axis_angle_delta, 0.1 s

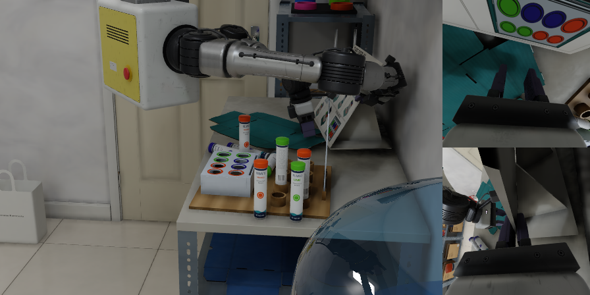R 569 -292 1045, 22 83 -50, 80 -45 -40, 8. L 484 -150 910, 20 -15 -97, -50 -87 3, 35. Base. Camera -741 -1607 1528, 49 80 -34, 85 -52 0

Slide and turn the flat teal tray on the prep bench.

right position: -0.1 1.5 -0.2; rotation: -0.58 -0.58 0.58 1.7; gripper: 0.4
left position: 0.1 2.0 -0.1; rotation: -0.11 -0.06 -0.99 9.1; gripper: 3.0
base: 0.0 0.0 0.0
